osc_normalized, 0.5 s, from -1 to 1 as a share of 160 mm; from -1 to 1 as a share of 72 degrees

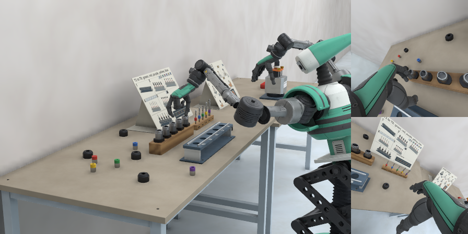R 430 32 1056, 0 0 -100, 100 0 0, 96, tips 15 -12 123, 21 106 124, 4 106 125, -13 107 122, -28 104 102. L 521 523 962, -1 0 -100, -49 -87 0, 46, tips 15 -16 124, 23 -77 125, 6 -78 125, -10 -40 66, -21 -39 59. Base. Camera -954 2040 1473, 68 -69 -24, -71 -70 0

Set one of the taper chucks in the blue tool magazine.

[0.000, 0.000, 0.000, 0.000, 0.000, 0.000, -1.00, 0.000, 0.000, 0.000, 0.000, 0.000, 0.000, 0.000, 0.000, 0.000, 0.000, 0.000, 0.000, 0.000, 0.000, 0.000, 0.311, 0.122, -0.254, 0.002, -0.005, 0.289, 0.03, 0.000, 0.000, 0.000, 0.000, 0.000, 0.000, 0.000, 0.000, 0.000, 0.000, 0.000, 0.000, 0.000, 0.000, 0.000, 0.000, 0.000, 0.000]
